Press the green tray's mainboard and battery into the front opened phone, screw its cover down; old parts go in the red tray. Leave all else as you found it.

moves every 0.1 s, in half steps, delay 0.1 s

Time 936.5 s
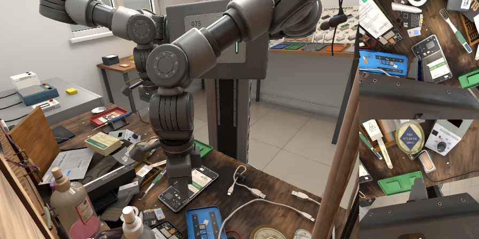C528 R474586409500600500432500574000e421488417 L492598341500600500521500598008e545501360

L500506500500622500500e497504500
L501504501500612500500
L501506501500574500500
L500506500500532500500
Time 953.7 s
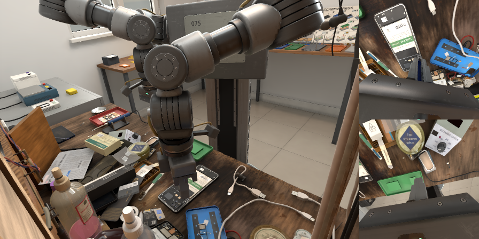C528 R474586409500600500432500574000e421488417 L492598341500600500531500405008e548509357

L500502500500428500500
L500506500500472500500
L500504500500494500500
L500504500
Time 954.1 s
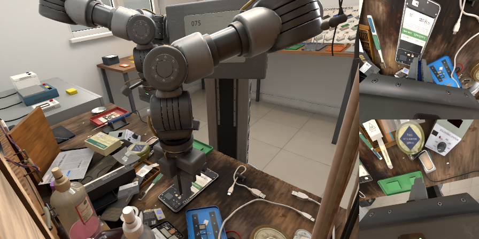C528 R474586409500600500432500574000e421488417 L492598341500600500575500434008e548511357

hold
hold
L500504500500510500500
L500506500500518500500
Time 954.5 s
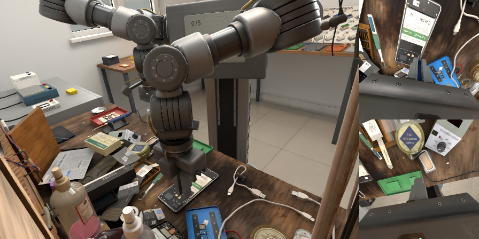C528 R474586409500600500432500574000e421488417 L492598341500600500575500434008e548511357

L500506500500522500500
L500506500500530500500
L500508500500560500500e496484504
L500508500500592500500
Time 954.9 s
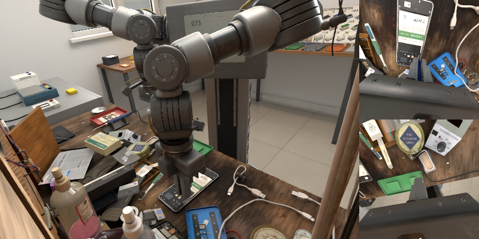C528 R474586409500600500432500574000e421488417 L492598341500600499561500421008e548510357

L500508500500608500500
L500508500500614500500
L500508500500612500500
L500508500500614500500e489474512
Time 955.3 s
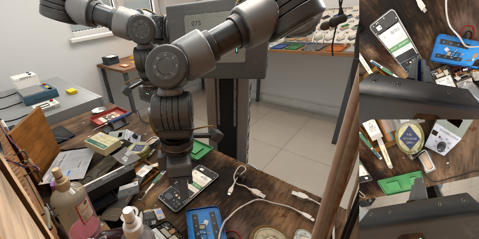C528 R474586409500600500432500574000e421488417 L492598341499600500492500400008e547505358

L500508500500614500500e492482509
L500508500500614500500e495490506
L500508500500614500500e494500503
L500508500500614500500e497506500
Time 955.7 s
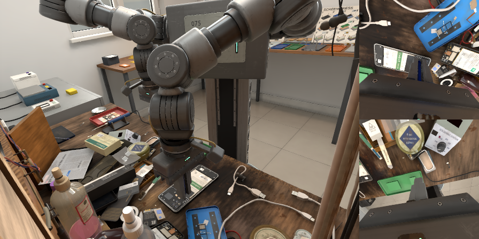C528 R474586409500600500432500574000e421488417 L492598341499600500423500436008e546501360

L500508500500614500500e499508499
L500508500500606500500e500502500
L500508500500570500500
hold
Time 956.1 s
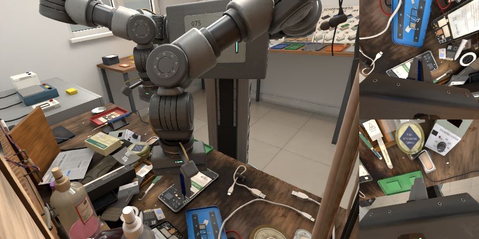C528 R474586409500600500432500574000e421488417 L492598341500600501400500505008e546501360

hold
hold
L500508500500548500500e503508497
L500508500500596500500e503508497
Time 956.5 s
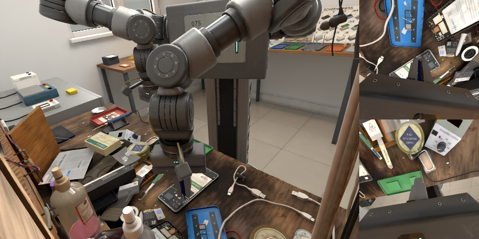C528 R474586409500600500432500574000e421488417 L492598341500600500402500521008e545501360

L500508500500620500500e503508497
L500508500500620500500e501504499
L500508500500622500500e501504499
L500508500500622500500e500502500
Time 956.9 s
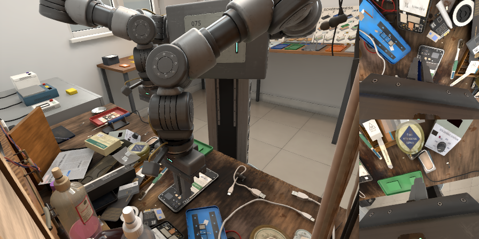C528 R474586409500600500432500574000e421488417 L492598341500600500441500580008e546501360

L500508500500622500500e500502500
L500508500500620500500e500502500
L500508500500620500500e501504499
L500508500500620500500e497504500
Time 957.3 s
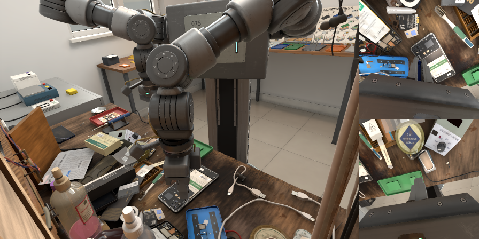C528 R474586409500600500432500574000e421488417 L492598341500600500521500598008e545501360

L500508500501622499500e500504500
L500508500501614499500e500504500
L501508501500574500500e499506499
L501508501500532500500e503506497
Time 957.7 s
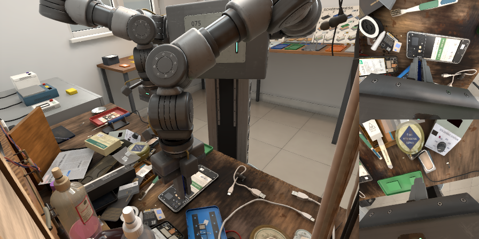C528 R474586409500600500432500574000e421488417 L492598341500600500586500551008e545500360

hold
hold
L500502500
L500498500501494499500
L500498500500454500500
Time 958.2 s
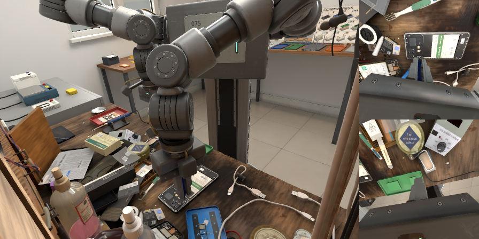C528 R474586409500600500432500574000e421488417 L492598341500600500587500549008e546501360

L501498501500412500500
L503498500500388500500
L500500500500382500500
L500502500500380500500
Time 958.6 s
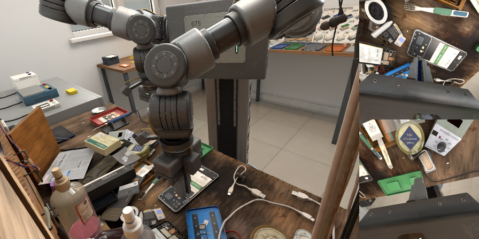C528 R474586409500600500432500574000e421488417 L492598341500600500552500585008e547504359

L500500500500382500500
L500498500500384500500e503510497
L501500501500382500500e500498500
L499500501500382500500e499496501
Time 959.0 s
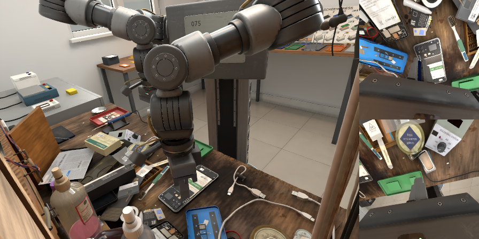C528 R474586409500600500432500574000e421488417 L492598341500600500470500596008e548509357

L499500501500380500500e500502500
L500500500500382500500e500500500
L500500500500384500500e500498500
L501500501500380500500e500498500
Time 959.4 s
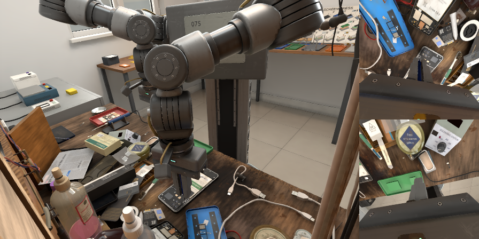C528 R474586409500600500432500574000e421488417 L492598341500600500409500542008e548509357

L500500500500380500500e500502500
L500498500500382500500e500500500
L500498500500384500500e500500500
L500500500500382500500e500500500
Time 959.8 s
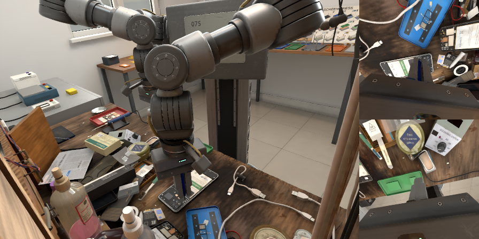C528 R474586409500600500432500574000e421488417 L492598341500600500413500451008e548508357

L500502500500380500500e500500500
L500500500500380500500e500500500
L500500500500382500500e500500500
L501500501500382500500e500502500
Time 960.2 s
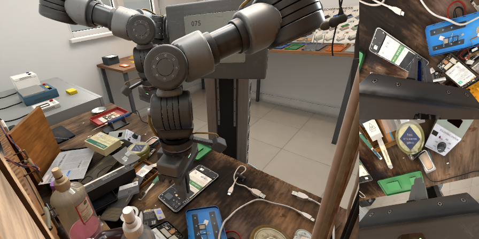C528 R474586409500600500432500574000e421488417 L492598341500600500479499402008e548509357

L500500500500382500500e499498501
L500500500500382500500e500502500
L500498500500388500500e500500500
L501502501501426501500
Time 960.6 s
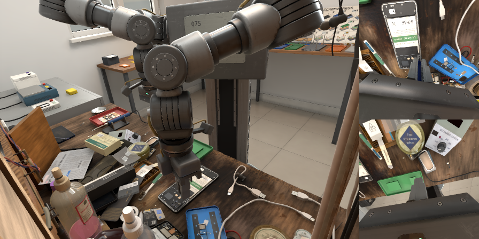C528 R474586409500600500432500574000e421488417 L492598341500600499550499413008e548509357

L500506500
L500506500500496500500
hold
hold
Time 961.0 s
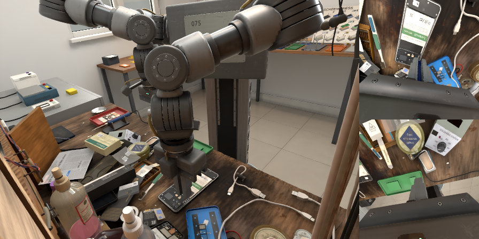C528 R474586409500600500432500574000e421488417 L492598341500600500575500434008e548509357

L500502500
L500500500e497490503
Le499492501
L499500499
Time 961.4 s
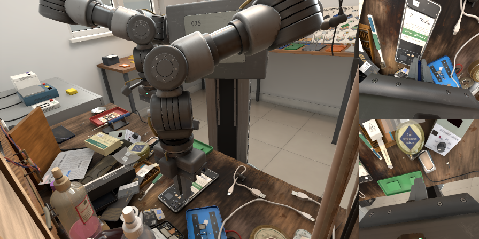C528 R474586409500600500432500574000e421488417 L492598341500600500575500434008e548509357

L500502500
L500504500
hold
hold
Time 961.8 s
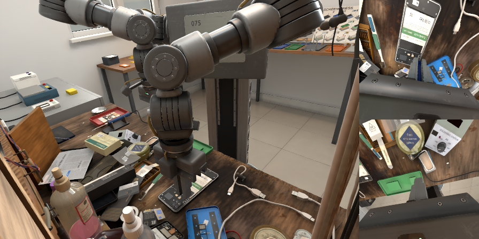C528 R474586409500600500432500574000e421488417 L492598341500600500575500434008e548508357

hold
L500504500500508500500
L500504500500516500500
L500504500500522500500
L500506500500528500500
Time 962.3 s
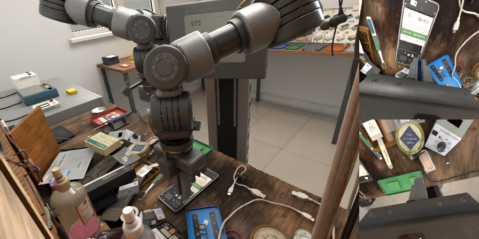C528 R474586409500600500432500574000e421488417 L492598341500600500572500430008e548508357

L500506500500558500500
L500506500500590500500
L500504500500608500500e492476509
L500506500500612500500
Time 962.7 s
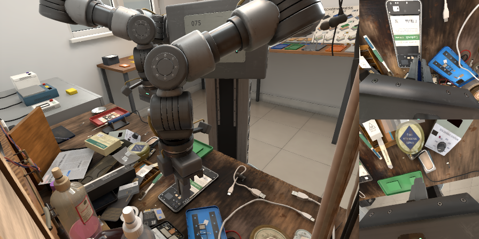C528 R474586409500600500432500574000e421488417 L492598341500600500540500408008e547506358

L501506501500614500500
L501506501500614500500
L500506500500612500500e497496503
L500506500500614500500
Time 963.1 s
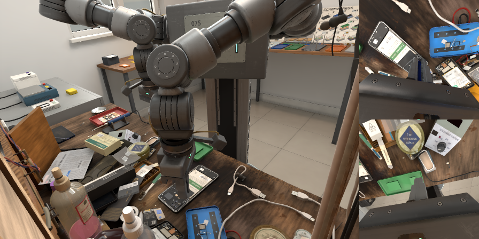C528 R474586409500600500432500574000e421488417 L492598341499600500463500407008e546501360

L500506500500612500500e500502500
L500506500500612500500e499508499
L500504500500612500500e501504499
L500506500500606500500e499500501
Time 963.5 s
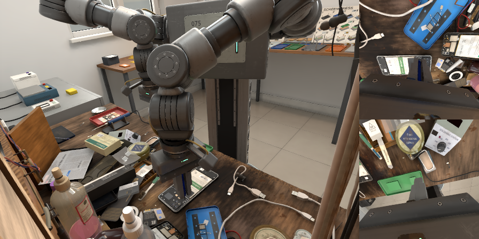C528 R474586409500600500432500574000e421488417 L492598341500600501405500470008e546501360

L501506501500570500500
hold
L500506500500506500500
hold
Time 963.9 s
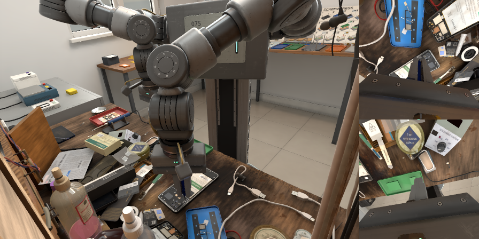C528 R474586409500600500432500574000e421488417 L492598341500600500401500510008e545500360

hold
hold
hold
L500504500500548500500e504508496
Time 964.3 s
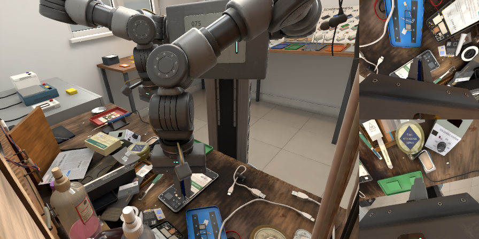C528 R474586409500600500432500574000e421488417 L492598341500600500401500510008e545500360

L500504500500594500500e503506497
L500504500500618500500e503506497
L500504500500618500500e501504499
L500506500500620500500e501504499
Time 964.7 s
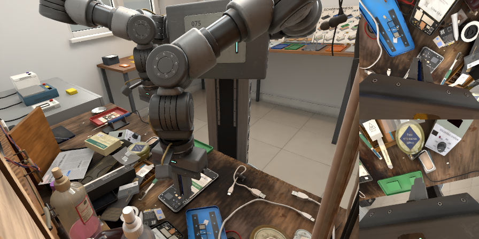C528 R474586409500600500432500574000e421488417 L492598341500600500419500558008e546501360

L500504500500620500500e499498501
L501504501500620500500e500500500
L500506500500622500500e501504499
L500506500501620499500e499510499
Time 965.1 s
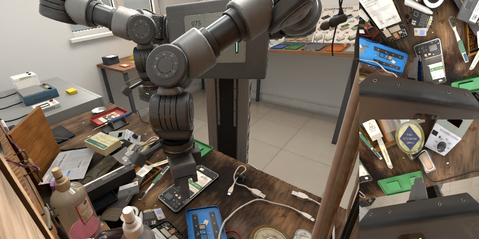C528 R474586409500600500432500574000e421488417 L492598341500600500500500600008e546501360

L500504500501620499500
L500504500500620500500e499498501
L501504501500612500500e501502499
L501504501500572500500
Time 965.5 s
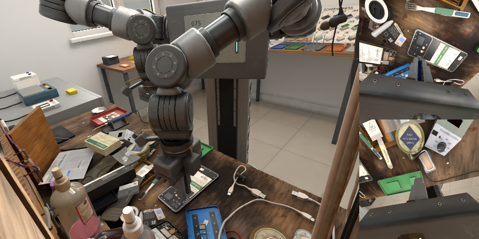C528 R474586409500600500432500574000e421488417 L492598341500600500568500574008e545500361

L501504501501530499500
hold
hold
L501502501
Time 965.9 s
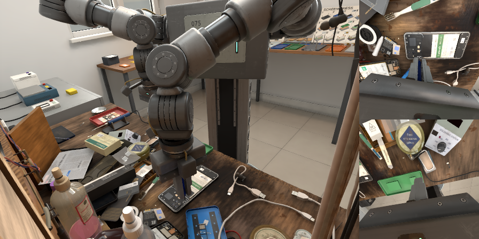C528 R474586409500600500432500574000e421488417 L492598341501600500588500548008e545500361

L501498501501492501500
L501498501501452501500
L500498500500410500500
L500500500500386500500
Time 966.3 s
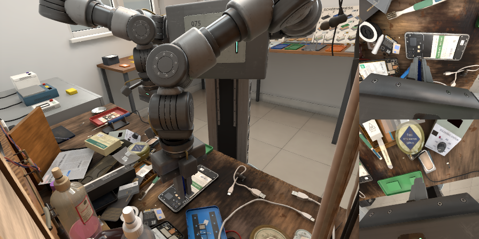C528 R474586409500600500432500574000e421488417 L492598341500600500575500566008e546502359

L500498500500382500500
L500500500500382500500
L500500500499382499500
L500500500499382499500e500520497
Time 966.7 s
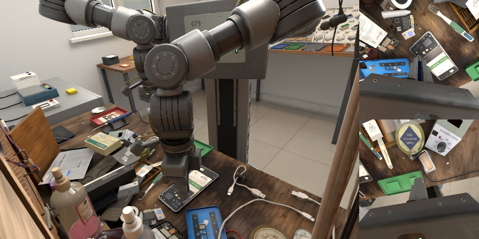C528 R474586409500600500432500574000e421488417 L492598341500600500512500599008e548507358

L500500500500380500500e501504499
L500498500500382500500e504496498
L500498500500382500500e500500500
L500500500500382500500e500502500
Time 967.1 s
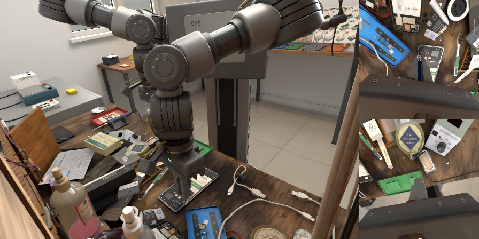C528 R474586409500600500432500574000e421488417 L492598341500600500426500567008e548509357

L500500500500384500500e500500500
L500500500500384500500e500500500
L501500501500380500500e500498500
L501500501500382500500e499494501
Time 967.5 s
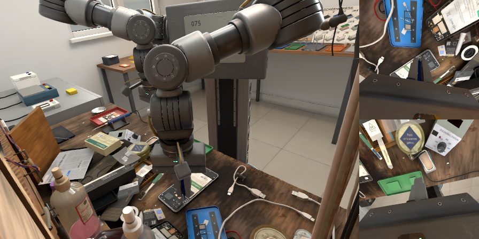C528 R474586409500600500432500574000e421488417 L492598341500600500400500490008e548509357

L500498500500382500500e500500500
L499500501500382500500e500502500
L500500500500380500500e500500500
L500500500500382500500e499496501
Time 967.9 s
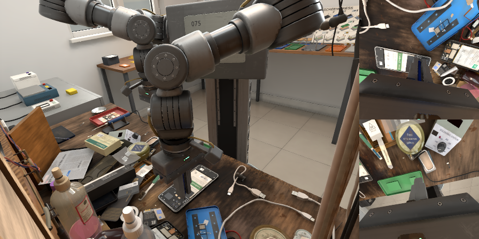C528 R474586409500600500432500574000e421488417 L492598341500600500441500419008e548509357

L500500500500382500500e500502500
L500500500500382500500e500502500
L500500500500380500500e500500500
L500498500500382500500e500500500
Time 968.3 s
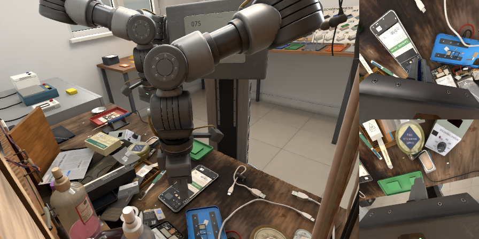C528 R474586409500600500432500574000e421488417 L492598341500600500511500401008e548509357

L500500500500390500500e500500500
L500504500500430500500
L500506500500472500500
hold
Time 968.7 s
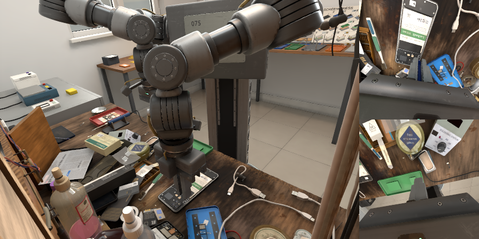C528 R474586409500600500432500574000e421488417 L492598341500600500575500434008e548509357

hold
L500504500500508500500
L500506500500518500500
L500508500500524500500
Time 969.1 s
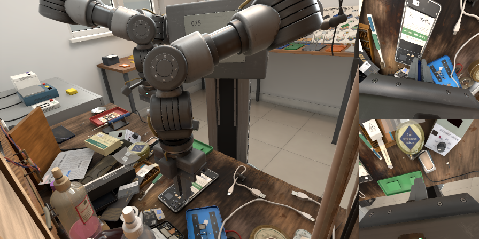C528 R474586409500600500432500574000e421488417 L492598341500600499575499433008e548509357

L500508500500530500500
L500508500500560500500e496486504
L500508500500592500500e493478507
L501508501500610500500e496474507
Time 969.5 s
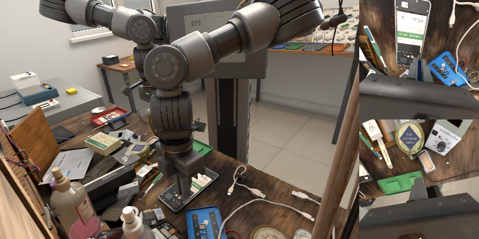C528 R474586409500600500432500574000e421488417 L492598341500600499556500417008e547507358

L501508501500612500500e492476509
L501508501501612499500e491480510
L501508501501614499500e492494506
L501508501500614500500e496500502
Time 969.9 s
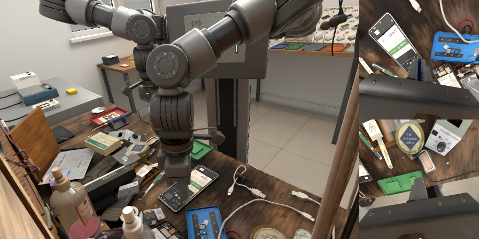C528 R474586409500600500432500574000e421488417 L492598341499600500482500402008e546502359

L501508501500612500500e496500502
L501508501500614500500e497504500
L501508501500614500500e497504500
L501508501500616500500e499506499
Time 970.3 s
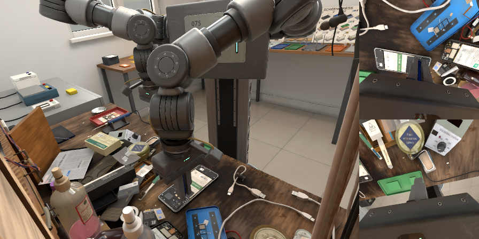C528 R474586409500600500432500574000e421488417 L492598341499600500418499443008e546501360

L501508501500608500500e497504500
L501508501501570499500
hold
hold
